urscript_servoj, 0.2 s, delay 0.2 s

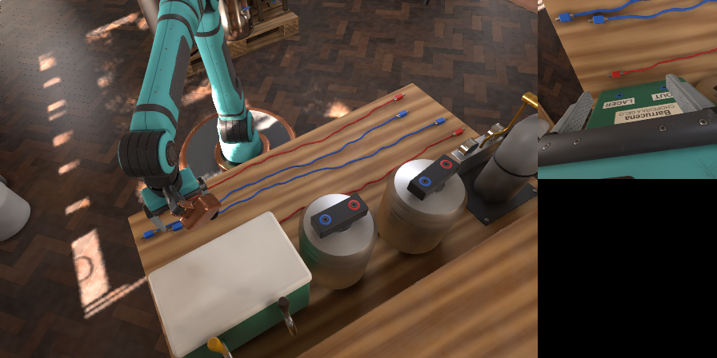R joints 33 1 97 0 82 -33, 572 -328 219, 0 0 -100, 0 100 0, 110. Camera 1039 -292 893, -53 22 -82, 50 86 -10
servoj([0.5708, 0.0161, 1.6887, 0.0008, 1.4352, -0.5709])
rq_move(0)

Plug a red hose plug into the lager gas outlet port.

servoj([0.5485, 0.0032, 1.7071, 0.0088, 1.4274, -0.5585])
rq_move(9)
